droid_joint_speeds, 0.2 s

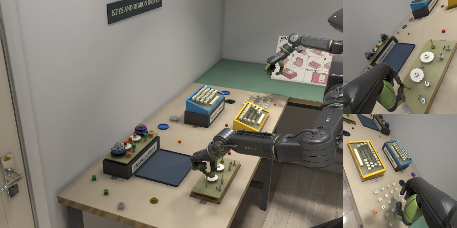R joints 88 97 -87 84 117 -65 -50, 384 -558 995, 1 0 -100, 86 50 1, 10, tips 17 29 106, 17 65 108, 6 43 74, -10 40 66, -21 39 59. L joints 70 84 -85 103 94 -40 -15, 451 390 899, 0 -1 -100, -88 48 0, 2, tips 16 -32 108, 19 -54 109, 6 -44 65, -10 -42 57, -22 -41 52. Torso joints 424. Base. Camera 87 1541 1687, 36 -84 -41, -92 -40 0

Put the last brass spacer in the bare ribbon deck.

[0.00, 0.00, 0.00, 0.00, 0.00, 0.00, 0.00, 0.89, 0.000, 0.000, 0.000, 0.000, 0.000, 0.000, 0.000, 0.000, 0.000, 0.000, 0.000, 0.000, 0.000, 0.000, 0.000, -0.02, -0.01, -0.01, -0.02, 0.00, 0.03, -0.02, 0.99, 0.000, 0.000, 0.000, 0.000, 0.000, 0.000, 0.000, 0.000, 0.000, 0.000, 0.000, 0.000, 0.000, 0.000, 0.000, 0.000, 0.000, 0.000, 0.00]
